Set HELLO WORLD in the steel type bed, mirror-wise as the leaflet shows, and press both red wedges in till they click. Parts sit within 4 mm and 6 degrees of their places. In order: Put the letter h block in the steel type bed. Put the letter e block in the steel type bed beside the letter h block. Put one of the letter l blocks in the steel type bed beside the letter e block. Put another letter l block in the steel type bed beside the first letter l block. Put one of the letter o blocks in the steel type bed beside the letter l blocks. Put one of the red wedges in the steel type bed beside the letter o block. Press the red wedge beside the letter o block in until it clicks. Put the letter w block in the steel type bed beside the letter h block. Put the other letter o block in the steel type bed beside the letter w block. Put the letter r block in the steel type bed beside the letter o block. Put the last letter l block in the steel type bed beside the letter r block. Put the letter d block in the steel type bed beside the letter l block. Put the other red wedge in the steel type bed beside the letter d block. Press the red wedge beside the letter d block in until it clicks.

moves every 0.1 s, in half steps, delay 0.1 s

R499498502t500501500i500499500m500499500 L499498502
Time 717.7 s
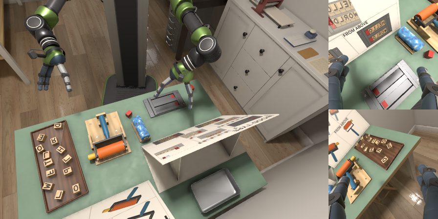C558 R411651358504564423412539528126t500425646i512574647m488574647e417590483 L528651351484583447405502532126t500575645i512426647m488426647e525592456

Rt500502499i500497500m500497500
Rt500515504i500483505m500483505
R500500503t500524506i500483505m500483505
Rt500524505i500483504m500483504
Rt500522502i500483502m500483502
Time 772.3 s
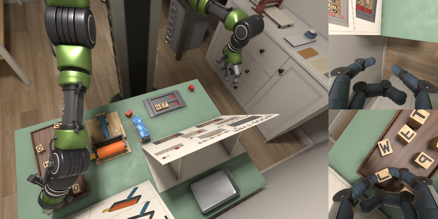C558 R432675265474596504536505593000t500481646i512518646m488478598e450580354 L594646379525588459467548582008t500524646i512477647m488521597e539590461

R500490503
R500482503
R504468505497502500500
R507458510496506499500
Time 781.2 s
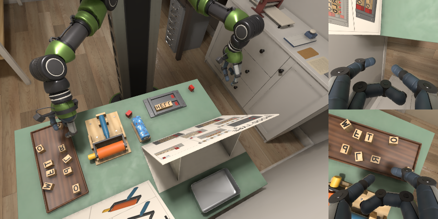C558 R424660316471593477427495569008t500476645i512523646m488478598e455590422 L594646379525588459467548582008t500524646i512477647m488521597e539590461

R393546450466564499500
R417544464473548500500
R449536477482530501500
R473526490490516500500
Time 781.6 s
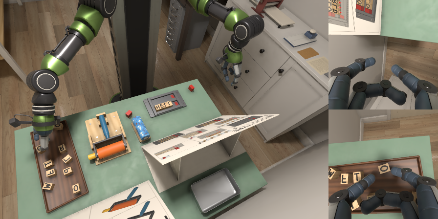C558 R407668307464589472456510589008t500476645i512523646m488478598e453591413 L594646379525588459467548582008t500524646i512477647m488521597e539590461

hold
R497506500499502502500
hold
hold
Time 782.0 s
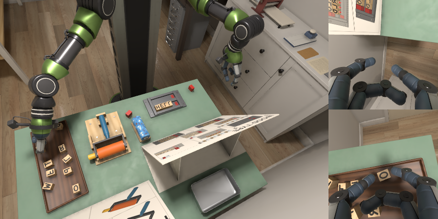C558 R404670306462588471460513591008t500476645i512523646m488478598e453591411 L594646379525588459467548582008t500524646i512477647m488521597e539590461

hold
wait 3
R502496501
hold
hold
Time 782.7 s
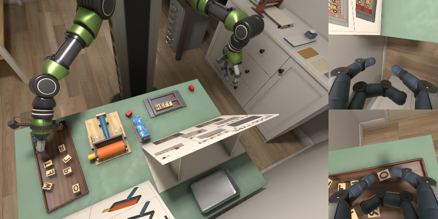C558 R404670306462588471460513591008t500476645i512523646m488478598e452591411 L594646379525588459467548582008t500524646i512477647m488521597e539590461

hold
R499504502
R499510502
R499520502
R500526503
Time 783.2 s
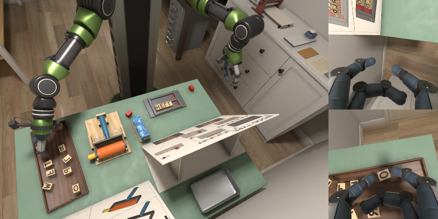C558 R405671306462588471460513591008t500476645i512523646m488478598e452591411 L594646379525588459467548582008t500524646i512477647m488521597e539590461

R500526503
R500520500
R500512500
hold
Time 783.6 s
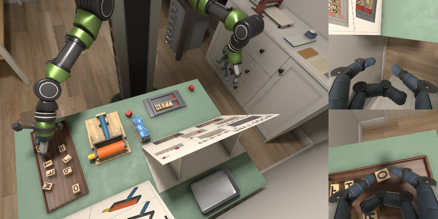C558 R405675306462588471460513591008t500476645i512523646m488478598e452592409 L594646379525588459467548582008t500524646i512477647m488521597e539590461

hold
hold
Rt500505500i500495500
hold
hold
